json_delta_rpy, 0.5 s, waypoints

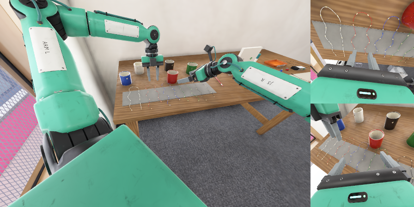R 601 289 127, 0 81 -59, 100 1 0, 110. L 487 430 109, -13 -20 -97, 79 -61 2, 36. Camera 114 59 426, 51 49 -70, 69 -72 0

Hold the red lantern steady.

{"right": {"position": {"x": 68.4, "y": 117.7, "z": -18.7}, "rotation": {"roll": 13.5, "pitch": 0.5, "yaw": -22.4}, "grip": 0.97}, "left": {"position": {"x": -56.8, "y": -2.7, "z": -58.7}, "rotation": {"roll": -4.6, "pitch": 4.8, "yaw": 27.4}, "grip": 0.21}}
